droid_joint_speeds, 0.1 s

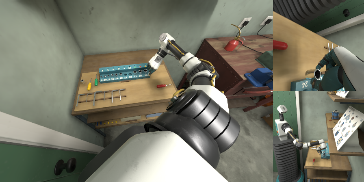R joints 13 64 76 104 -99 -124, 376 -509 113, 35 11 -93, -33 94 -1, 12, tips 15 27 124, 15 64 125, 7 44 64, -10 42 56, -22 41 52. Torso joints 447. Base. Head -43 55. Camera 44 -56 658, 42 -38 -82, -68 -74 0

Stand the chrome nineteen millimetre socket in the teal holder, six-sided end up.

[0.35, -0.44, 0.15, -0.42, 0.21, 0.34, 1.00, 0.000, 0.000, 0.000, 0.000, 0.000, 0.000, 0.000, 0.000, 0.000, 0.000, 0.000, 0.000, 0.000, 0.000, 0.000, 0.000, 0.000, 0.000, 0.00, 0.00, 0.00]
